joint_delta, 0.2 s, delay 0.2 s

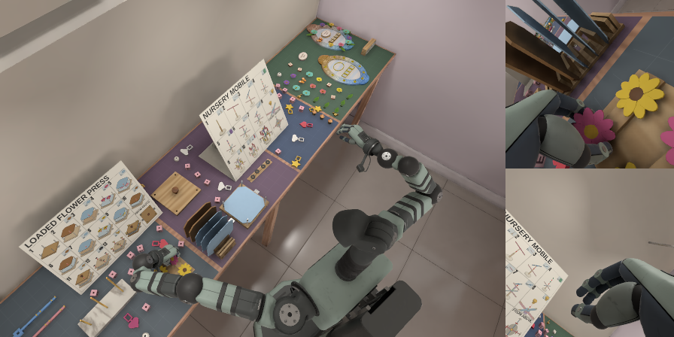R joints 152 101 86 138 71 14 -55, 421 -371 389, 71 0 -71, 71 0 71, 8, tips 12 29 105, 19 50 106, 5 49 105, -8 34 55. L joints 98 36 -6 44 -63 -50 -62, 534 375 18, 0 0 -100, -24 97 0, 21, tips 12 -20 104, 19 -52 105, 5 -54 105, -8 -34 52. Torso joints 672. Base. Camera 29 432 1407, 40 -36 -84, -62 -78 4

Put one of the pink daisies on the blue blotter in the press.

R500500500500500500500499t500500500i500500500m499499500r500500499 L499508507494500488500484t501496499i500502499m500503499r500499497 B500500500
